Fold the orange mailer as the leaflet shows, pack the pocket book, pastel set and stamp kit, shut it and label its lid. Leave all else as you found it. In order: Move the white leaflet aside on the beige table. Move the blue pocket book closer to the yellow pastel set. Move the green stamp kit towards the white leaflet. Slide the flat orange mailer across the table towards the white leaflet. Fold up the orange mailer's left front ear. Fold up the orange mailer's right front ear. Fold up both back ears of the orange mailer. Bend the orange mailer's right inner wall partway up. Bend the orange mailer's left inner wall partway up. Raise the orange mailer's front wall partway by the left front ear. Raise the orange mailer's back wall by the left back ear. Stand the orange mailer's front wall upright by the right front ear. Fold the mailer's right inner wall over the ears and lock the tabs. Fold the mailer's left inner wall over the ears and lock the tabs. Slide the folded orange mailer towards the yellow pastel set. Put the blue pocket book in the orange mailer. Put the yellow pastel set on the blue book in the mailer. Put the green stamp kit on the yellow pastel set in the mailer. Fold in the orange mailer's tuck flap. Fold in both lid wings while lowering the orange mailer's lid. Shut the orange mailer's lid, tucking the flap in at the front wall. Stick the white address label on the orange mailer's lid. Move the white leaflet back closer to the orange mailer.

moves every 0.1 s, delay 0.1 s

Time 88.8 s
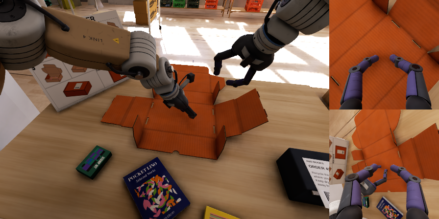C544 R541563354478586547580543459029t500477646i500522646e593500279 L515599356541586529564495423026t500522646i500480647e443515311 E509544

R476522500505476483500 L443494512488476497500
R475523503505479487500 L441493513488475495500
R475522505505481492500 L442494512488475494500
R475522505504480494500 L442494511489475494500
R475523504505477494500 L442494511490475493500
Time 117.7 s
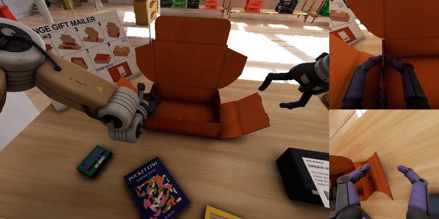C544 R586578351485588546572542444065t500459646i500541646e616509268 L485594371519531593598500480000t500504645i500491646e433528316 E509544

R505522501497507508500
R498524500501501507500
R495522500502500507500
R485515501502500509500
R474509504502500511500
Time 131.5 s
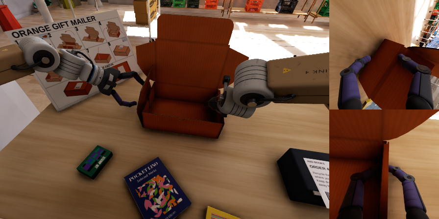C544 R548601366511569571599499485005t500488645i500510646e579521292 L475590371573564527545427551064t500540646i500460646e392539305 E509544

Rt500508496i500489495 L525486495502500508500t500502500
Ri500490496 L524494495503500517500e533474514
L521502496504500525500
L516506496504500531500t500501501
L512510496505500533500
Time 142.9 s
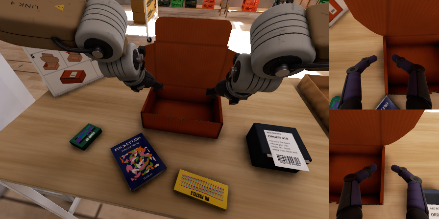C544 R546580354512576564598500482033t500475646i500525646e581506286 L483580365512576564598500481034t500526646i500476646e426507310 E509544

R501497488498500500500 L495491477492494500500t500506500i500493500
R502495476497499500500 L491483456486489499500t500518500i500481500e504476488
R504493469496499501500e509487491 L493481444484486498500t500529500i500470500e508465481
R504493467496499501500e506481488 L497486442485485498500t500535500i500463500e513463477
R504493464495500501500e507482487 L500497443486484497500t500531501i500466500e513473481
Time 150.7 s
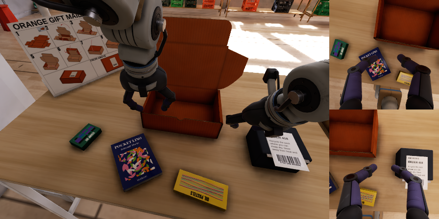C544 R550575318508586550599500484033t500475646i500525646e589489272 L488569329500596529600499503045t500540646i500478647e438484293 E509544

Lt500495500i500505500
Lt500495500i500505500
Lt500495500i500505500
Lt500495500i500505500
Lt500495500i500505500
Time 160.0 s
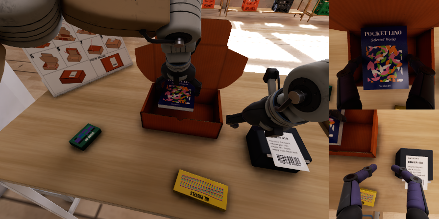C544 R550575318508587549599500484033t500475646i500525646e588488272 L509579360508591542598500481104t500561646i500441647e460502299 E509544

L498525498
L499535499
L499538499e500529513
L499536499
L499531500
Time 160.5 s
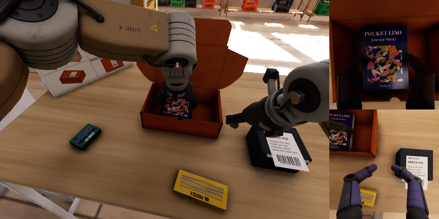C544 R550575318508587549599500484033t500475646i500525646e588489272 L509595360508591541598500481104t500561646i500441647e459511304 E509544

L499522501
L500514500
L499505500
L499500499
hold
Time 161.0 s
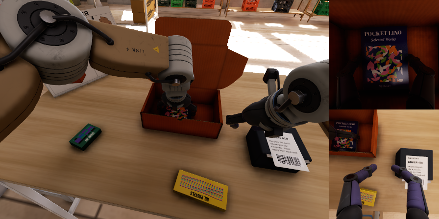C544 R550575318508586550599500484033t500475646i500525646e588488272 L510604361508591542598500481104t500561646i500441647e460519306 E509544

L499500499500500500500
L499498499
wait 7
Lt500481501i500530500
Lt500492501i500512501
Lt500501500i500499500
Lt500503500i500497500
Lt500504500i500495500
Lt500508500i500491500
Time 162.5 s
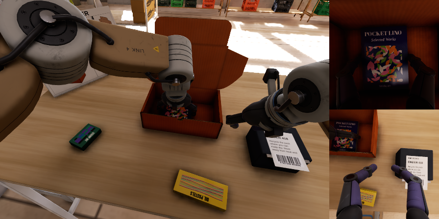C544 R550575318508587549599500484033t500475646i500525646e588488272 L510604361508591542598500481109t500564646i500438647e460519306 E509544

Lt500506500
hold
Li500499500
Lt500499500
hold
L499491499
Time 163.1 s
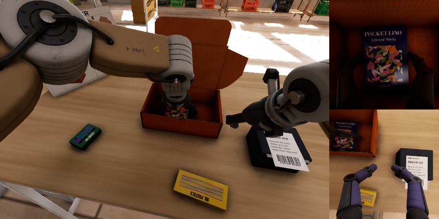C544 R550575318508587549599500484033t500475646i500525646e588488272 L510604361508591542598500481124t500570646i500430647e460519306 E509544

L498482498
L498469496
L498458493
L497451491
L497452491
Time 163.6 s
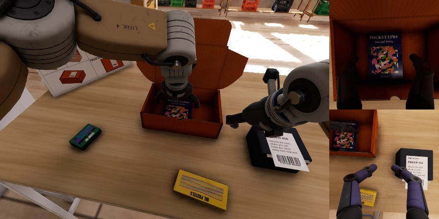C544 R550575318508587549599500484033t500475646i500525646e588489272 L509590359508590542598500481123t500570646i500430647e458512305 E509544

L498466493
L499485497
hold
hold
hold
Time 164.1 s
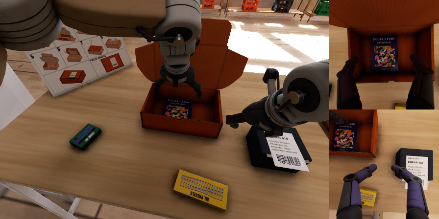C544 R550575318508587549599500484033t500475646i500525646e588489272 L509579357508591542598500481123t500570646i500430647e457504301 E509544

hold
L498499498
hold
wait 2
L490490477493491496500t500491500i500509500
L482482456485481493500t500488500i500512500
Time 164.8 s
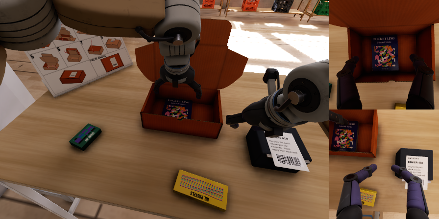C544 R550575318508587549599500484033t500475646i500525646e588489272 L508579356508591541598500482123t500570646i500430647e457504301 E509544

L481480444482475491500t500489500i500511500e474481498
L487485441481472490500t500493500i500511500e477481495
L496494440481469490500t500496500i500511500e481489498
L503503441481468490500t500496500i500504500e484503506
L509513443481467489500t500495500i500504500e486516514
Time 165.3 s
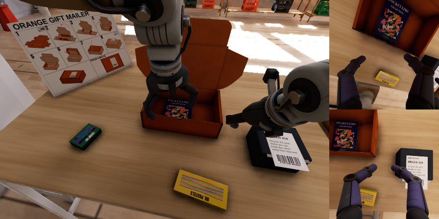C544 R550575318508587550599500484033t500475646i500525646e589489272 L503573328511598517594484531090t500555646i500448647e445495301 E509544

L514520445480466488500t500499500
L519525449479468490500t500500501i500509500
L524528449479467491500t500498500i500502500
L530527454481467494500t500496500
L533523458483469496500t500497500i500503500
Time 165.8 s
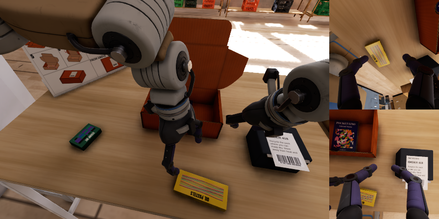C544 R550575318508587549599500484033t500475646i500525646e589489272 L513585301526596494556490582082t500552647i500454647e441508309 E509544

L522513474490480498500t500493500i500512499
L509504489496492499500t500499500i500503500
Li500496500
L498499499
hold
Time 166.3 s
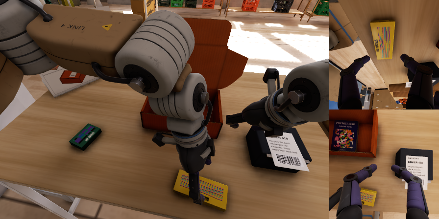C544 R550575318508587549599500484033t500475646i500525646e588489272 L521590292530595489535500594076t500548647i500456647e448516310 E509544

hold
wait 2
L499499500
L500499501
hold
hold
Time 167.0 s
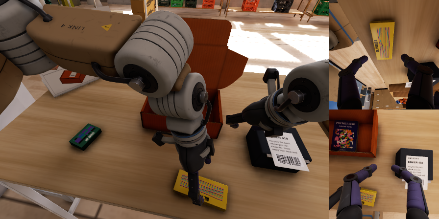C544 R550575318508587549599500484033t500475646i500525646e588489272 L521590292530595489535500594080t500549647i500453647e448516310 E509544

hold
L499511499t500498500i500503500
L499523500t500492499i500511499
L499527500t500497500i500503500
L499524500t500491499i500512499
L499519499t500501500i500497500
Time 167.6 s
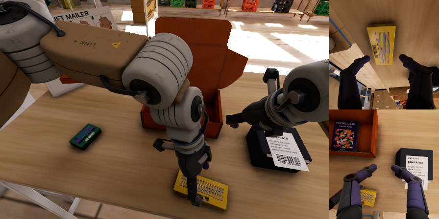C544 R550575318508587549599500484033t500475646i500525646e588489272 L521598293530595488535500594068t500544646i500459646e449521312 E509544

L499514498
L499507499
L499502499
hold
hold
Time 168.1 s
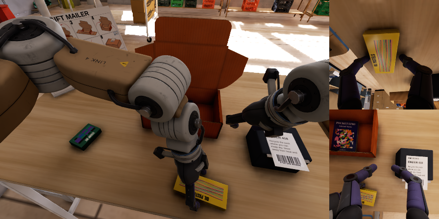C544 R550575318508587549599500484033t500475646i500525646e588489272 L521605292530595489535500594071t500544646i500457646e449526312 E509544

Lt500495500i500505500
hold
Lt500495500i500505500
Lt500495500i500505500
Lt500495500i500505500
Lt500495500i500505500
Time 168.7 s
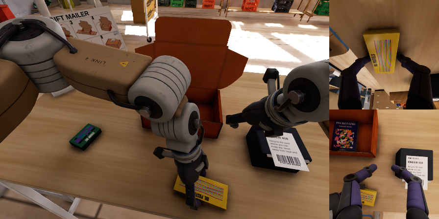C544 R550575318508587549599500484033t500475646i500525646e588489272 L521605292530595489535500594061t500539646i500462646e449526312 E509544

Lt500495500i500499500
Lt500498500i500503500
Lt500494499i500510499
Lt500491498i500518497
Lt500490497i500519496
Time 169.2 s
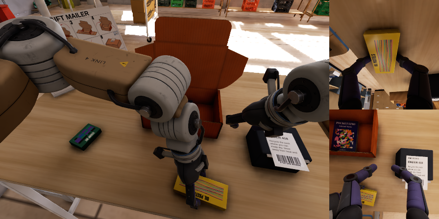C544 R550575318508587549599500484033t500475646i500525646e588489272 L521605292530595489535500594053t500534646i500464647e449526312 E509544

Lt500488497i500519496
L499494499
L499486499
L499475499
L499465499
L499468499
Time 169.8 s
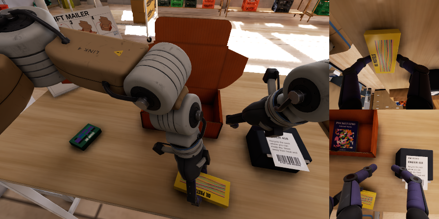C544 R550575318508587549599500484033t500475646i500525646e588489272 L521598292530595489535500594053t500534646i500465646e448523312 E509544

L500483499
hold
hold
hold
hold
L487487512499499500500e485491501
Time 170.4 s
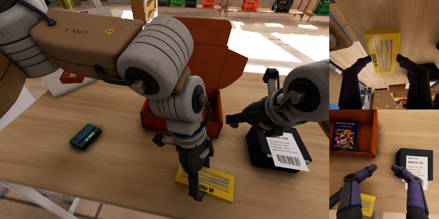C544 R550575318508587549599500484033t500475646i500525646e588489272 L521592292530595489535500594053t500534646i500465646e448518311 E509544

L476475524498498501500
L470469532497497501500
L471470532497496501500
L473471535497495501500
L477475537497495501500e484482493
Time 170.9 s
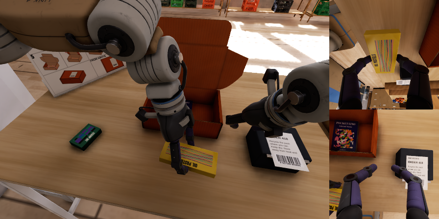C544 R550575318508587549599500484033t500475646i500525646e589489272 L510582304530595486531504595053t500534646i500465646e436512311 E509544

L481478542498493502500e493480491
L486481544499491502500e504484492
L491485546499489502500e514490494
L495490548500487502500
L499494550503485502500
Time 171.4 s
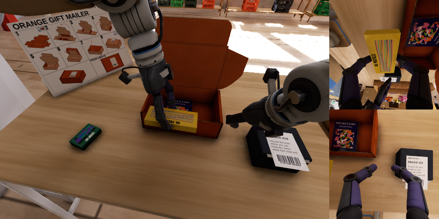C544 R550575318508586550599500484033t500475646i500525646e589488272 L502571326529595486518509598053t500535646i500465646e433503308 E509544

L503498548504483502500
L509505546505481501500
L514512544506479500500
L517521541506477499500
L517525535505478498500
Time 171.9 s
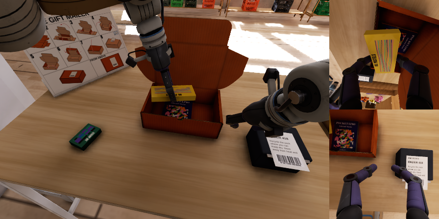C544 R550575318508586549599500484033t500475646i500525646e588488272 L504572352530595500487504599053t500535646i500465646e450507306 E509544

L511518520504485498500
hold
hold
hold
hold
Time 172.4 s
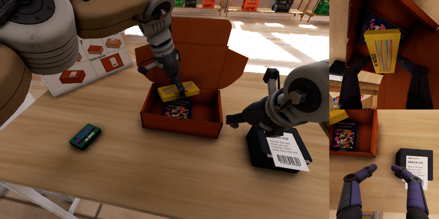C544 R550575318508586549599500484033t500475646i500525646e588488271 L509579362531595511467500594053t500535646i500465646e457514306 E509544

hold
L499500497
hold
hold
hold
L499511497
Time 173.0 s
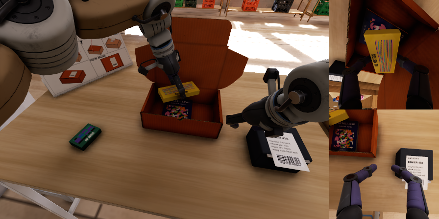C544 R550575318508587549599500484033t500475646i500525646e588488271 L509579362531595511467500594053t500535646i500465646e457514306 E509544

L499523498
L498531498
L498532498
L498530498
L499526498
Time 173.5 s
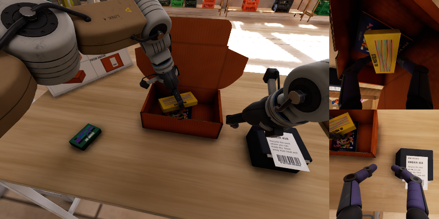C544 R550575318508587549599500484033t500475646i500525646e588488271 L509593362530595511467500594053t500535646i500465646e454520309 E509544

L499519498
L499512497
L498505498
hold
L499500498
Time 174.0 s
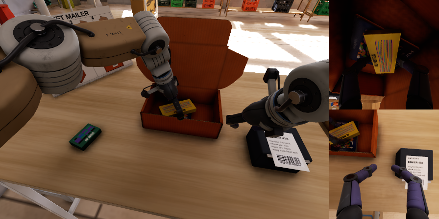C544 R550575318508586550599500484033t500475646i500525646e588488272 L509600362531595511467500594053t500534646i500465646e453526311 E509544

hold
Lt500491499i500514498
Lt500497500i500505500
Lt500501500i500499500
Lt500503500i500497500
Lt500505500i500495500
Lt500509500i500491500
Lt500507500i500490500
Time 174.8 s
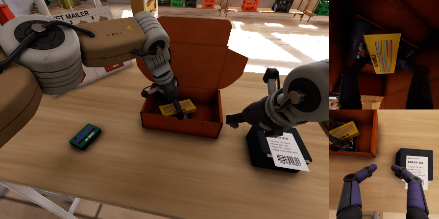C544 R550575318508587549599500484033t500475646i500525646e588488272 L509601362531595511467500594059t500539646i500463646e453526311 E509544

Lt500504500i500490500
Li500492500
hold
L499498498
L499491498i500498501
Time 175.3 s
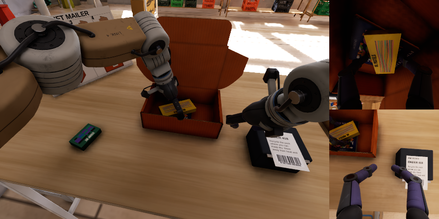C544 R550575318508587549599500484033t500475646i500525646e588488272 L509601362531595511467500594075t500544646i500453646e453526311 E509544

L499481498500500500500i500501501
L498470496i500504500
L497462494i500505500
L497459492
L498461492
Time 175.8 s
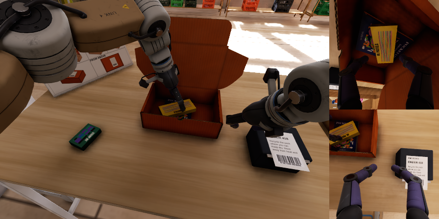C544 R550575318508587549599500484033t500475646i500525646e588488272 L509586360531595511467500594072t500544646i500455647e453517309 E509544

L498474493
hold
hold
hold
L479493488497496504500t500503500i500498500
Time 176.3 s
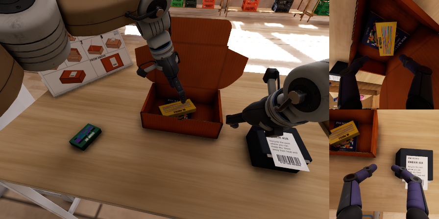C544 R550575318508587549599500484033t500475646i500525646e588488272 L509580359531595511467500594072t500544646i500456647e453513308 E509544

L459488478494493507500e469478501
L447487473494490508500e455473500
L446492473495489507500e453477497
L445496474496488504500i500499500e447484496
L444499476498487502500e442490494
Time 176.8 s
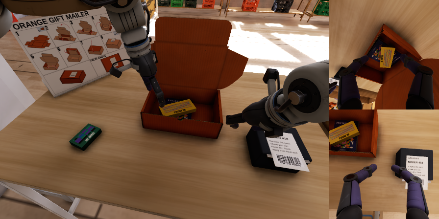C544 R550575318508587549599500484033t500475646i500525646e589488272 L488576349519598508453502588076t500547646i500454647e436504308 E509544

L443504477500486500500e438496491
L445508479501487499500e441502488
L445512481501488499500e445508487
L445514484501487500500e448513485
L446516486502484500500e453515483
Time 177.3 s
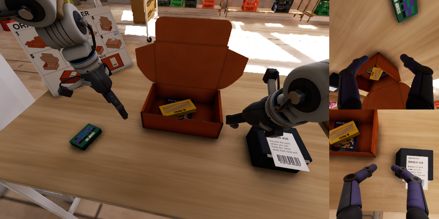C544 R550575318508587549599500484033t500475646i500525646e589489272 L460580339518597513434502575076t500547646i500454647e404503302 E509544

L446519487504481500500e454518480
L447521486506476498500e453521475
L454521486507474496500
L472513490505483497500
L490504495502493499500
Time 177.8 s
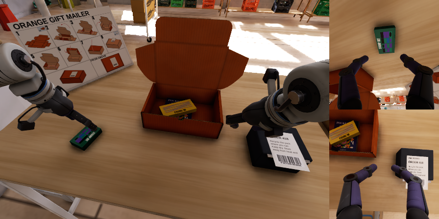C544 R550575318508587549599499484033t500475646i500525646e589489272 L434590333515595528411500545076t500547646i500454647e379513290 E509544

L500499499
hold
hold
hold
L501497499
